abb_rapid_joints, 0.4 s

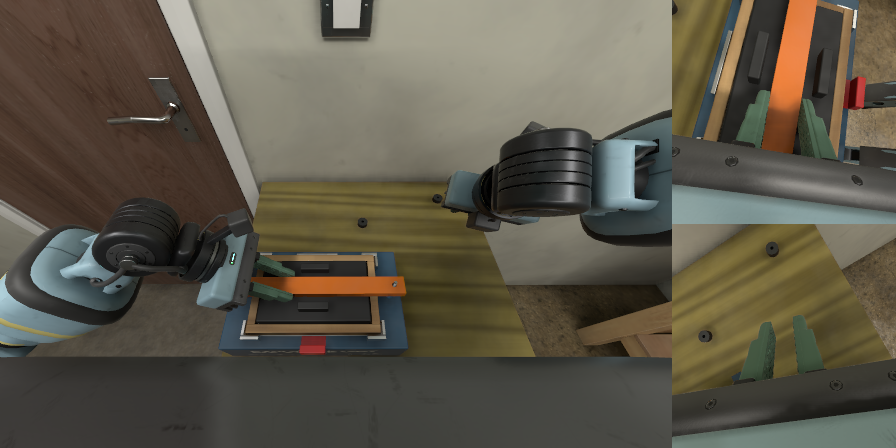R joints 118 52 -94 135 58 -93 -80, 462 -230 169, 50 -16 -85, -30 -95 0, 20. L joints 57 47 -41 137 -102 74 -21, 341 86 117, 1 -68 -73, -100 -1 0, 29. Torso joints 418. Base. Head 0 54. Camera 181 0 515, 58 0 -81, 0 -100 0
T_ROB_R: MoveAbsJ [117.8,52.4,-93.5,134.9,58.4,-93.4,-80.2], vmax, fine, tool0;
T_ROB_R: g_MoveTo 19.7;
T_ROB_L: MoveAbsJ [56.5,46.8,-41.3,137.0,-102.0,74.0,-20.5], vmax, fine, tool0;
T_ROB_L: g_MoveTo 29.3;
Set_torso [417.9];
Set_base [0.0,0.0,0.0];
Set_head [0.0,54.4];

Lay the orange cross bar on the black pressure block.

T_ROB_L: MoveAbsJ [56.3,46.8,-41.4,136.7,-101.8,73.8,-20.8], vmax, fine, tool0;
T_ROB_L: g_MoveTo 42.3;
Set_base [-0.1,0.0,0.0];
